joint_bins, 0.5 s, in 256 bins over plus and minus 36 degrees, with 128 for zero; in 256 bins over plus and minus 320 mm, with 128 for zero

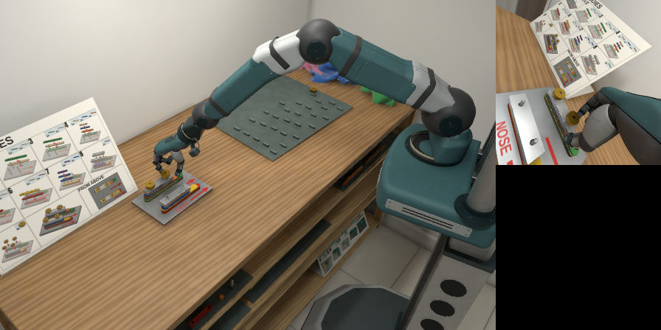R joints -17 61 77 5 0, 721 213 69, 0 0 -100, 96 29 0, 19, tips 15 25 124, 15 74 126, 6 44 74. Torso joints 720. Base. Camera 62 982 924, 36 -68 -64, -87 -48 3

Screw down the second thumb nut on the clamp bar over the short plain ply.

123 143 97 144 128 44 128 128 128 128 128 128 128 128 128 128 128 128 128
